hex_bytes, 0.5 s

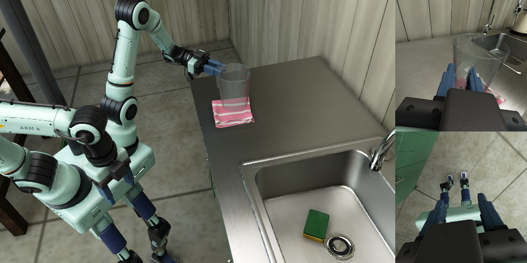R -276 641 498, 0 100 0, -59 0 -81, 59. L 11 673 1058, 86 16 -49, -50 7 -86, 24. Camera 1733, -8 68 73, 99 12 0

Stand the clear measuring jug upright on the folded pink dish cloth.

8008008008008008005F37E083E7CB7E77F6808D7B
